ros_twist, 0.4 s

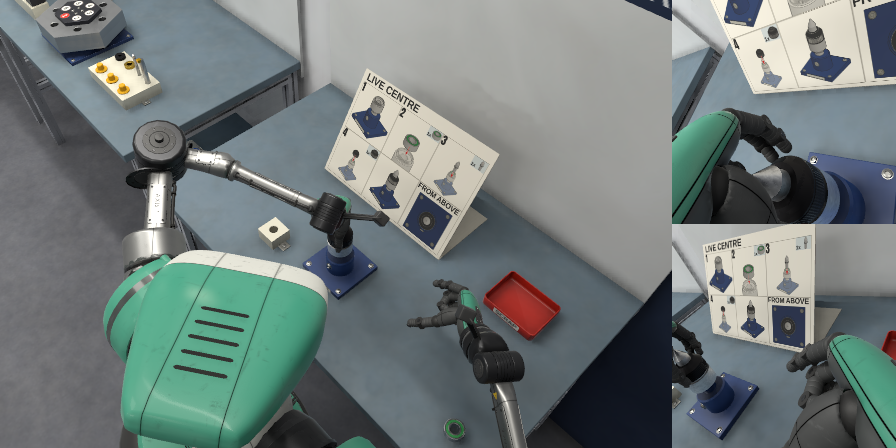R 454 -31 201, -21 79 -57, 97 25 -1, 62, tips 15 -6 124, 15 99 125, 6 44 75, -10 40 66, -21 39 59. L 481 243 137, 0 1 -100, -75 -66 0, 66, tips 15 -6 124, 24 -86 125, 6 -86 125, -10 -41 59, -22 -40 53. Base. Camera -60 -335 1170, 42 46 -78, 74 -68 0

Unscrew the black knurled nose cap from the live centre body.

right_twist: {linear: {x: 0.000, y: 0.000, z: 0.000}, angular: {x: 0.00, y: 0.00, z: 0.00}}
right_gripper: {position: 0.063}
right_thumb: {thumb_x: 0.000, thumb_y: 0.000, thumb_z: 0.000}
right_index: {index_x: 0.000, index_y: 0.000, index_z: 0.000}
right_middle: {middle_x: 0.000, middle_y: 0.000, middle_z: 0.000}
right_ring: {ring_x: 0.000, ring_y: 0.000, ring_z: 0.000}
right_little: {little_x: 0.000, little_y: 0.000, little_z: 0.000}
left_twist: {linear: {x: -0.001, y: 0.001, z: -0.002}, angular: {x: 0.01, y: 0.02, z: -1.98}}
left_gripper: {position: 0.062}
left_thumb: {thumb_x: 0.000, thumb_y: -0.007, thumb_z: 0.001}
left_index: {index_x: -0.002, index_y: 0.004, index_z: 0.000}
left_middle: {middle_x: 0.000, middle_y: 0.000, middle_z: 0.000}
left_ring: {ring_x: 0.000, ring_y: 0.003, ring_z: 0.012}
left_little: {little_x: 0.000, little_y: 0.000, little_z: 0.007}
cmd_vel: {linear: {x: 0.000, y: 0.000}, angular: {z: 0.000}}
